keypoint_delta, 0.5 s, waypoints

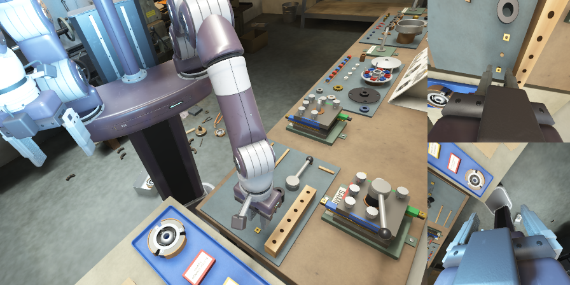R -351 284 338, 0 100 0, -99 0 -12, 94. L 21 553 311, 0 100 2, 76 1 -65, 29. Base. Camera 613, -11 67 74, 99 16 0

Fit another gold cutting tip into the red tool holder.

R500500500500500500500500501 L500504497498500498499500499 B500500500
